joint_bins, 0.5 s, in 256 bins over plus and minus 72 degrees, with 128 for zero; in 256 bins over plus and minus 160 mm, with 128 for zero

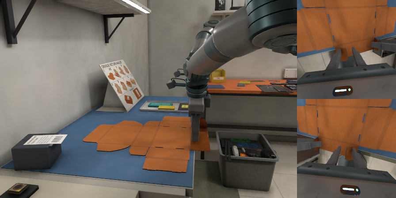R joints 103 29 -117 112 -83 48 -102, 546 -38 53, 1 32 -95, -1 -95 -32, 47. L joints 103 39 -117 114 -81 51 -113, 547 119 53, 0 -32 -95, -1 -95 32, 46. Torso joints 647. Base. Camera 562 947 374, 18 -96 -23, -98 -18 -2

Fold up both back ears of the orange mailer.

129 120 127 98 140 144 104 155 127 117 129 97 138 144 108 156 127 128 128 128
